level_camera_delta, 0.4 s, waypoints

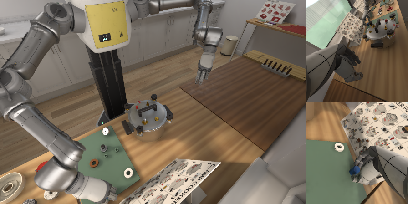R -182 666 141, 0 100 0, 98 0 -22, 33, tips 15 27 134, 25 76 135, 7 76 135, -11 43 71. L 268 471 654, 0 100 0, 30 0 96, 32, tips 15 -27 135, 26 -74 136, 7 -75 136, -11 -43 71. Base. Camera 703, 1 71 71, 100 -2 0

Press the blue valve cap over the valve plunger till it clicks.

R500500500500500500473t502519495i499488497m499489497r500500497 L500500500500500500499t500500500m500500500r500500500 B500500500
